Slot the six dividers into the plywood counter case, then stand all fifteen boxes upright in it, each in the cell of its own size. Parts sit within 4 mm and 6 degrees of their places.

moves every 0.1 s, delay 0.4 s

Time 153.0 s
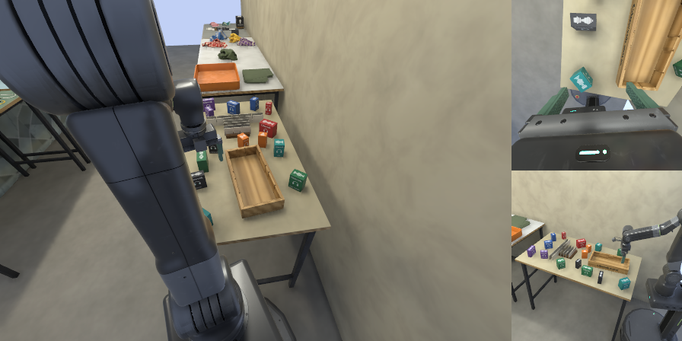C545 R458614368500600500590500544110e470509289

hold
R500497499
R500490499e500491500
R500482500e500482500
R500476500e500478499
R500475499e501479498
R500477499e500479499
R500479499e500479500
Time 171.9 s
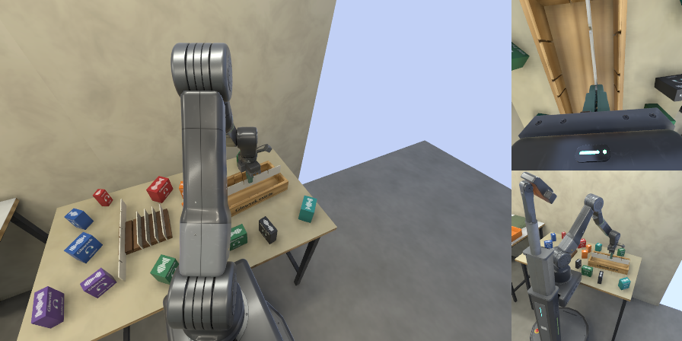C545 R494667398501600500551500414002e477534345

R499503498
R498507498
R498506499
R499502500
R500500499
R500500497
R500501498
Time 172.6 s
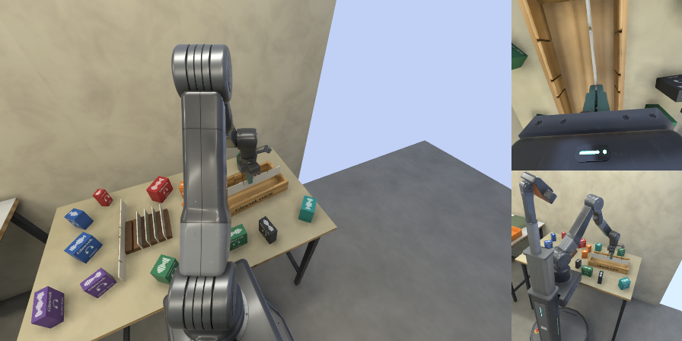C545 R494669398501600500551499414002e476536347

R499501500
R499501500
R500502499
hold
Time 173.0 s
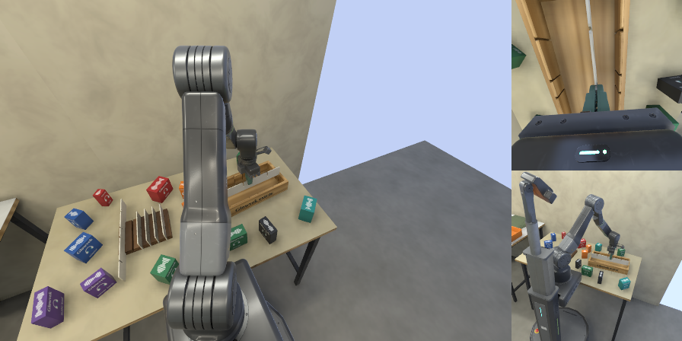C545 R494670398501600500551500414002e477536347

hold
hold
hold
hold
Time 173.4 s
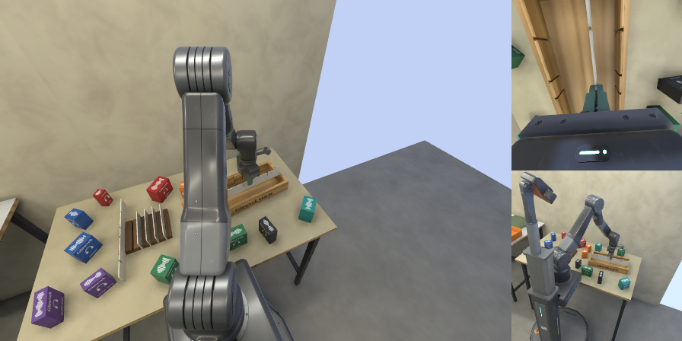C545 R494671398501600500551499414002e476536348

R499499498
R498499498
hold
R499499498500500501500
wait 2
R499505498
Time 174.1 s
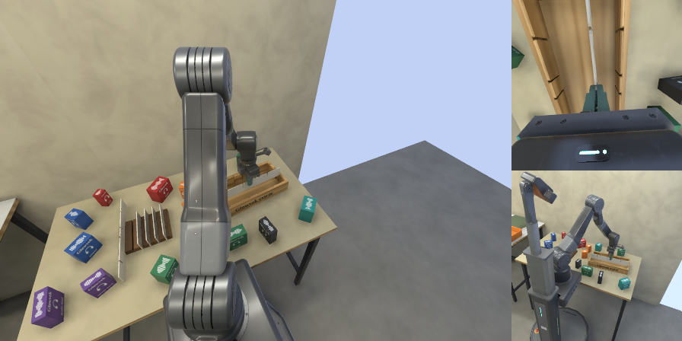C545 R494671398501600500551500414002e476536347

R499512498
R499517499
R499517499
R499515499
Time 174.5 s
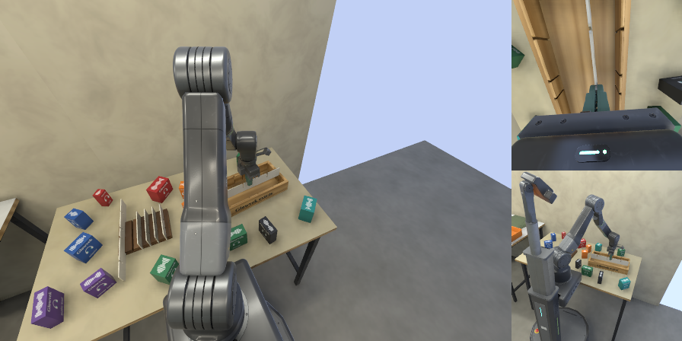C545 R494671398500600500551500414002e477537348

R499513498
R499509498
R499506499
hold
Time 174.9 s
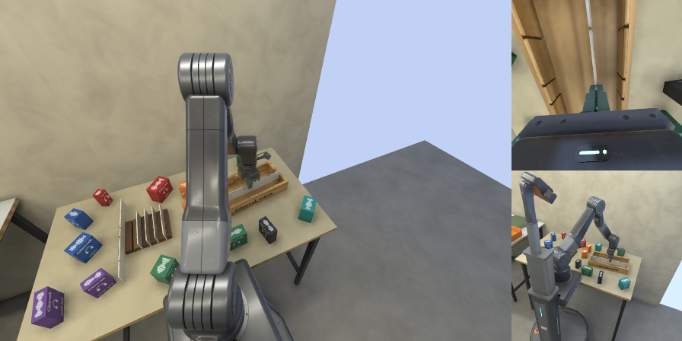C545 R494678398500600500551500414002e477541352

hold
hold
R499499498500500500514
hold
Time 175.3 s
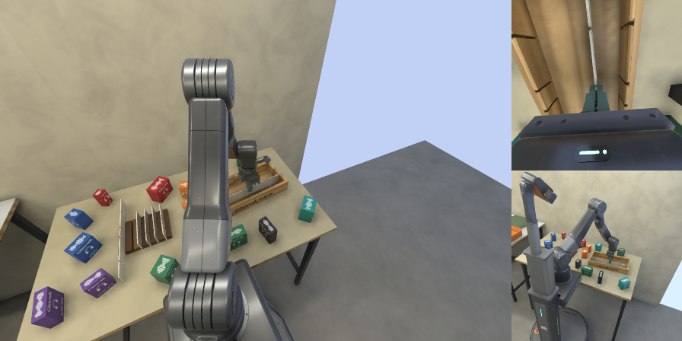C545 R494682398500600500551500414002e477543354

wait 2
R499499499
hold
R500494499
R500484499
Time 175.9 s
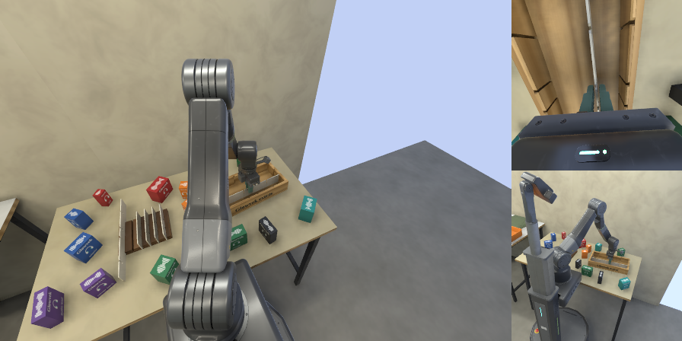C545 R494682398500600500551500414016e477543354

R498470498
R494456496500500500503
R482454491500497500500
R464464483500492500500
R449478477500486500500
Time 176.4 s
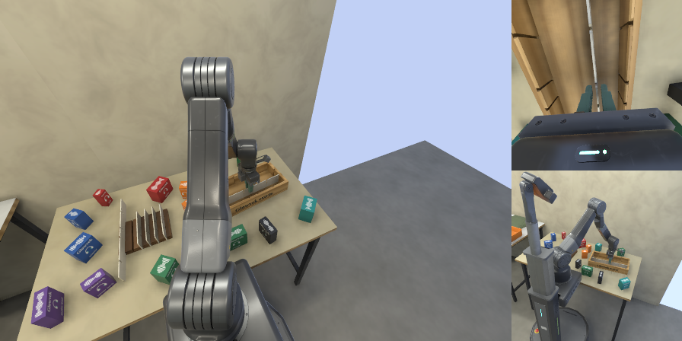C545 R494678398500600500551500414016e476539350

R443490475500482500500
R441497474500480500500
R441500474500479500500
R441500474500479500500
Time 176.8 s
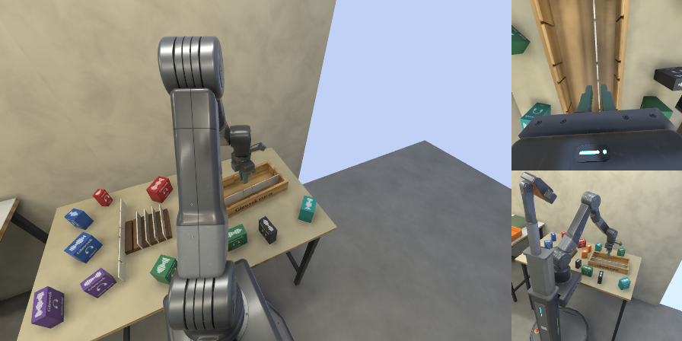C545 R482661393500600500558500419019e469528337

R441500473500479501500
R441500473500478501500
R442500474500478500500
R441499474499479500500
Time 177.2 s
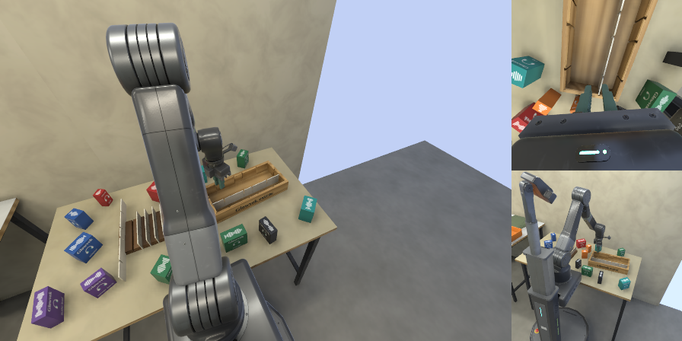C545 R458660383501600500580500439019e456525329

R441499474499479501500
R441500474500479501500
R442500474500479501500
R441500474500479501500
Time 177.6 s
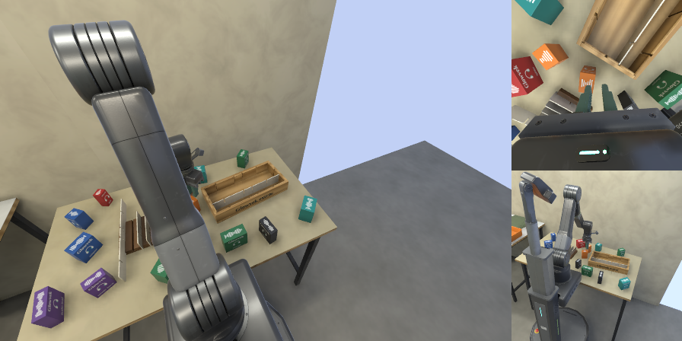C545 R432660371501600501595499468019e443524321

R441500475499479501500
R441501475499479500500
R442503475500479500500
R447510476500481501500
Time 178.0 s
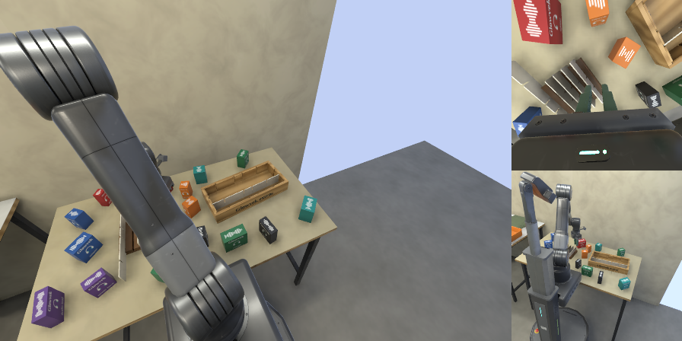C545 R407660360501600500600499498019e432525313

R456522480500485501500
R469529487500491501500
R485529493500496501500
R497520498
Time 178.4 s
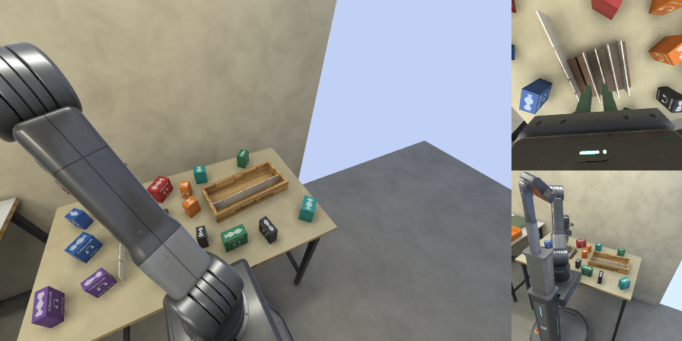C545 R382661350501600500596499529019e419530307

R501508500
hold
hold
hold
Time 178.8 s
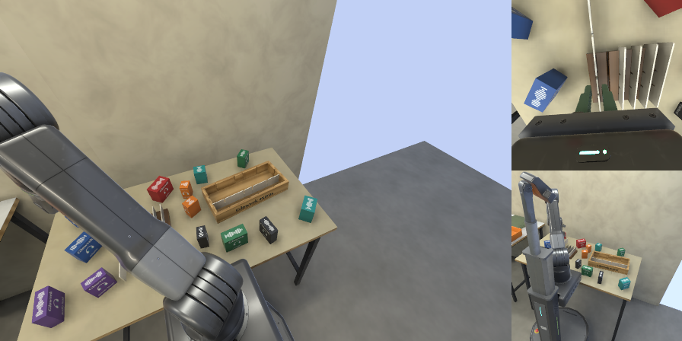C545 R371673345500600500591499540019e409538308

hold
R502499500
hold
R502499500
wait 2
R502508500500499500500
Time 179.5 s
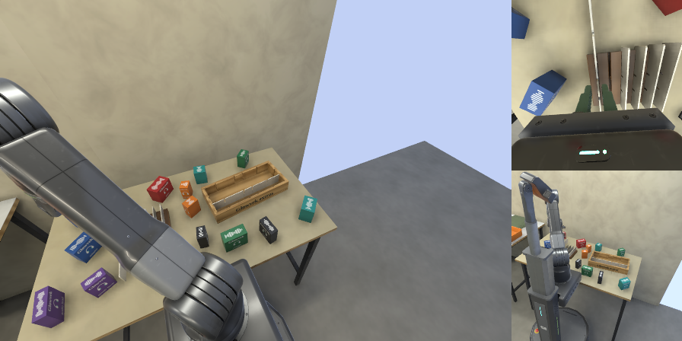C545 R371674345500600500592500540019e409539308

R503517500
R503521500
R502518499
R501511499
hold
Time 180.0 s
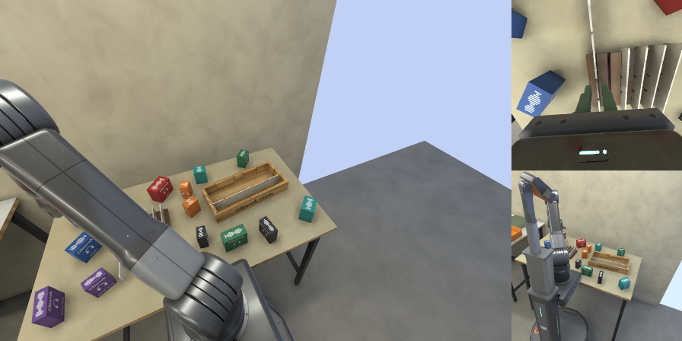C545 R371677345500600500591500541019e407541309

hold
hold
R501499500500500500481
hold
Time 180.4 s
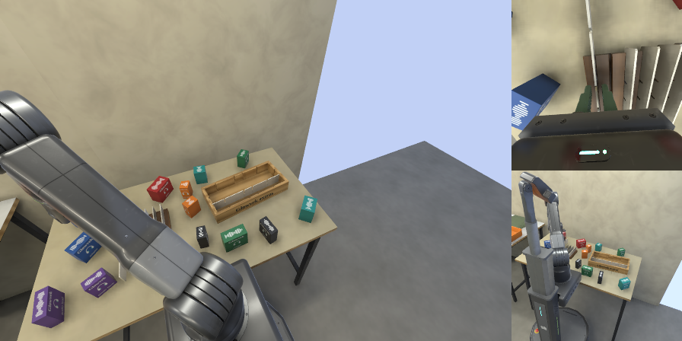C545 R371683345500600500591500541019e404544310

hold
hold
hold
hold
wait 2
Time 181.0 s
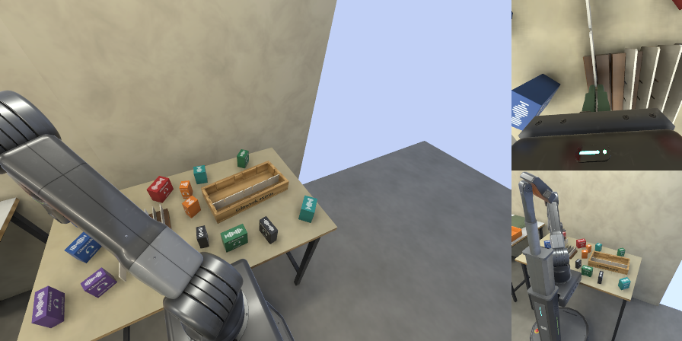C545 R371683345500600500591500541002e404544310

R502492499
R502483499
R501473499
R502465500
R506455502
R514450506499502500500
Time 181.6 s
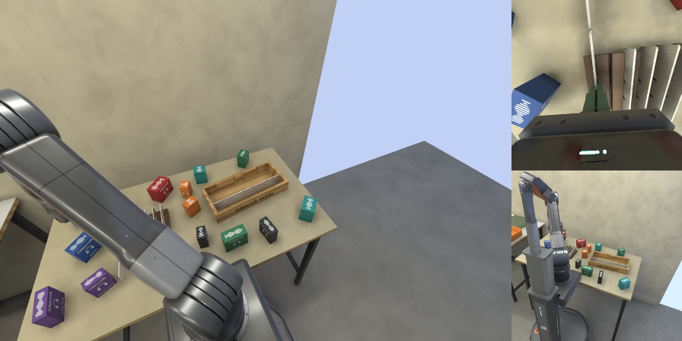C545 R372679345500600500591500541002e406542309

R531462515499507500500
R547479524500512500500
R554492528500516500500
R555497529500520499500
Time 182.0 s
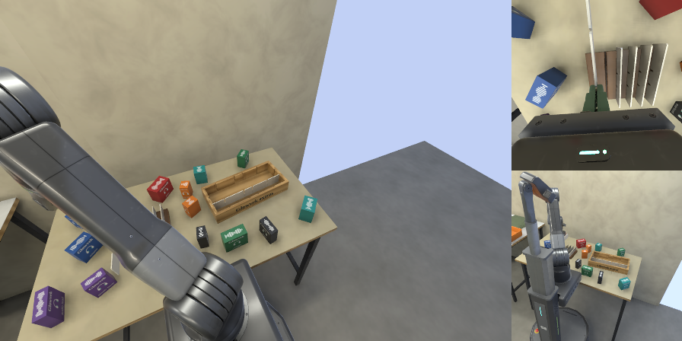C545 R374661346500600500592500540002e417531306

R556499529500521499500
R557500528501521500500
R557500528501521500500
R556499528500521499500
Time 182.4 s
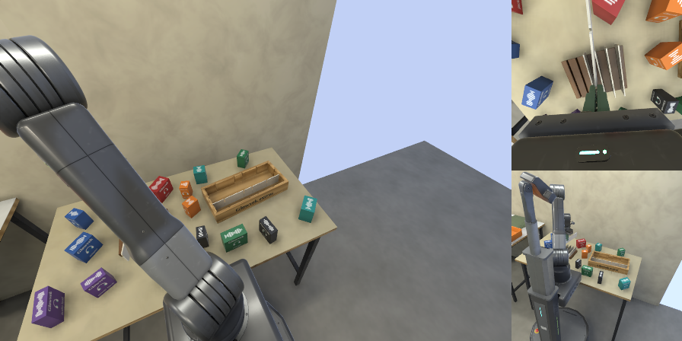C545 R395656357500600499598500518002e429525311

R556499529500521499500
R556500529501522499500
R556500528501522499500
R555499528501521500500
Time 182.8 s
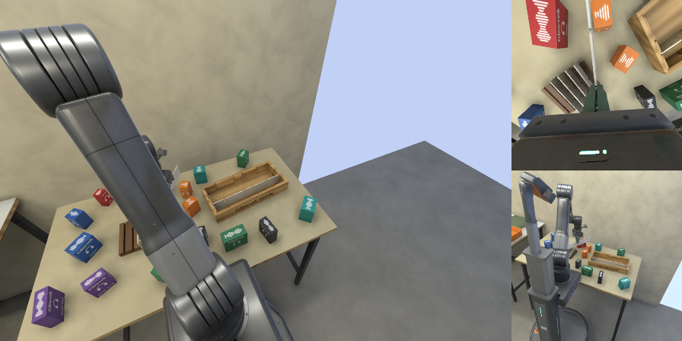C545 R419656370500600499599500487002e440524318

R556499528500521500500
R556500528500521499500
R555500529500521499500
R555499529501521499500
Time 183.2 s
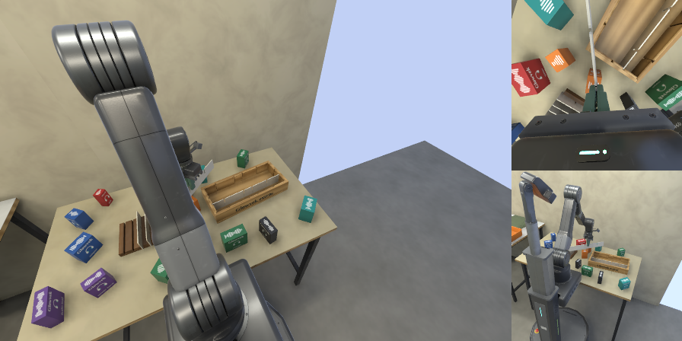C545 R443656382500600500590500456002e452524326

R556500528501521499500
R554502527501520500500
R548512524500516500500
R539521520500510499500
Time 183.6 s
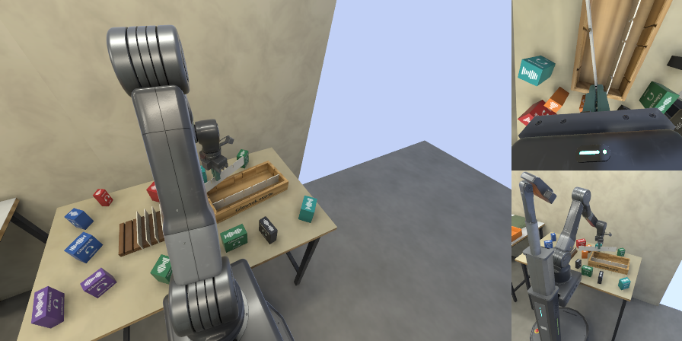C545 R466656395500600499571500430002e463527334

R523525512500505499500
R509521505
R502512500
hold
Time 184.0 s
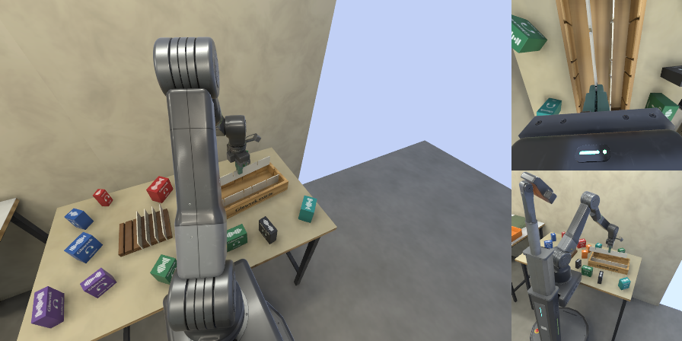C545 R487661405500600499553499415002e473534345

hold
hold
hold
R499499499
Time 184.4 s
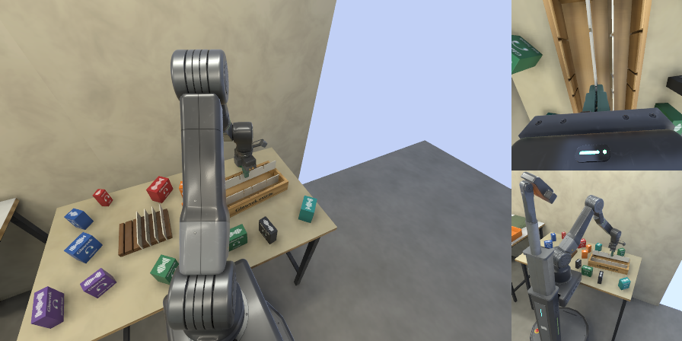C545 R490667407500600499551499414002e474538349

R498499498
R498499498
hold
hold
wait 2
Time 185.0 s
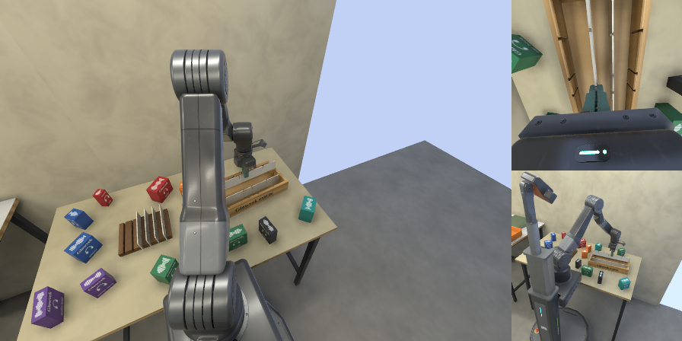C545 R489667407500600500552499414002e474538349

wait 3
R499503499
R499507499
R499506499
R500503499
R500501498
hold
hold
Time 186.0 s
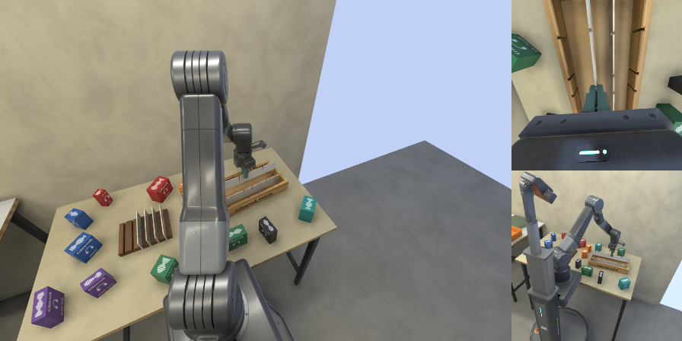C545 R489669407500600499552499414002e474539350

R500501500
R500502499
R499502499
R499501499501500500500
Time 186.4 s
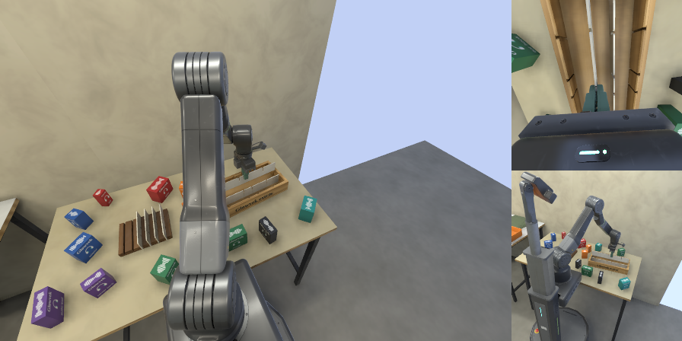C545 R489670407500600499552499414002e474539350

hold
hold
hold
R500505499
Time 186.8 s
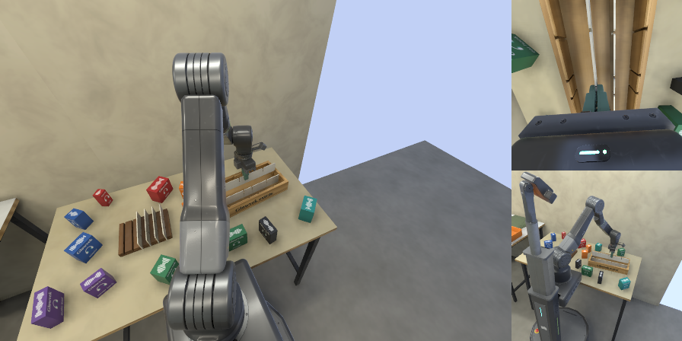C545 R489671407500600500552499414002e474540351

R500511499
R500516498
R499517498
R499515498
R500512499
